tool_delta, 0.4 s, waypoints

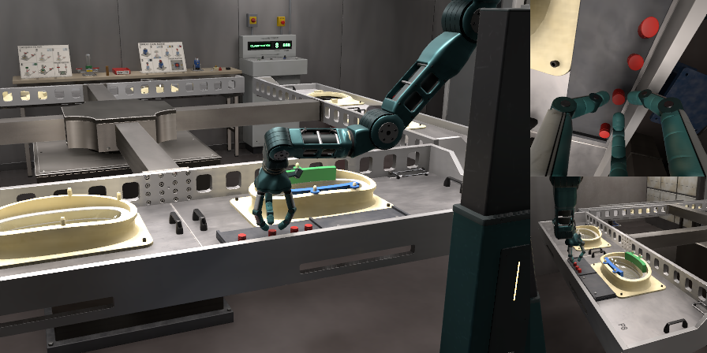R 20 565 1447, 0 100 0, 19 0 -98, 30, tips 0 -24 152, 20 12 152, -20 12 153. Base. Camera 1523, 0 29 96, 100 0 0

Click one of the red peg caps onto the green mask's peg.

R499501521500500500501t500500500i500500501m500500500 B500500500
